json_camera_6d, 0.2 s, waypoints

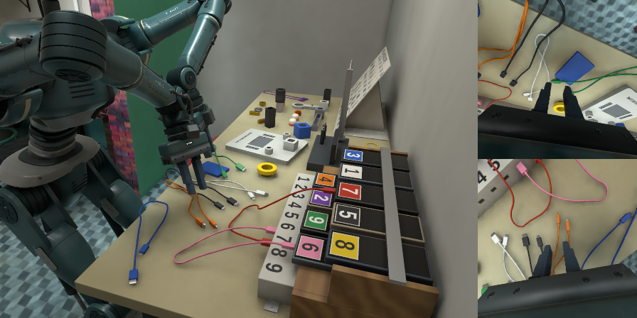R -100 67 833, 26 95 16, -72 30 -63, 22. L -83 -23 985, 31 88 37, 18 -44 88, 24. Base. Camera 503, 1 -89 -45
{"right": {"position": [-0.100, 0.067, 0.833], "rotation": [0.644, -0.048, -0.763, -0.718, 0.304, -0.626], "gripper": 0.022}, "left": {"position": [-0.083, -0.023, 0.985], "rotation": [-0.933, 0.206, 0.297, 0.184, -0.437, 0.880], "gripper": 0.024}, "base": [0.000, 0.000, 0.000]}

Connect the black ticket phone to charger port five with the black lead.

{"right": {"position": [-0.096, 0.063, 0.851], "rotation": [0.635, -0.066, -0.770, -0.723, 0.301, -0.622], "gripper": 0.022}, "left": {"position": [-0.070, -0.022, 0.984], "rotation": [-0.886, 0.167, 0.433, 0.335, -0.417, 0.845], "gripper": 0.024}, "base": [0.000, 0.000, 0.000]}
